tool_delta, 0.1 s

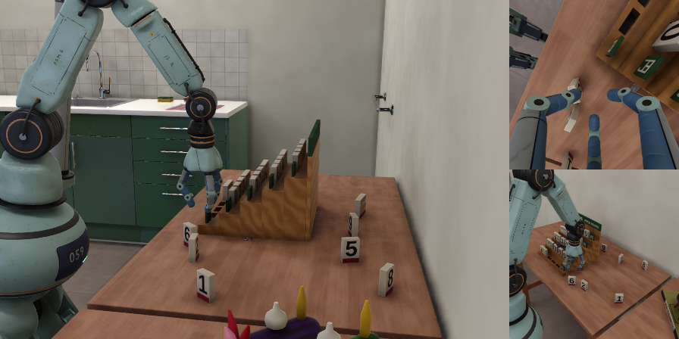R -126 402 1289, 0 100 6, 99 1 -11, 45, tips 0 -31 146, 26 16 146, -26 15 146. Base. Camera 1333, 0 24 97, 100 0 0

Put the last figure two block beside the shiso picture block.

R448501505500496499501t500500500i500500500m500500500 B500500500
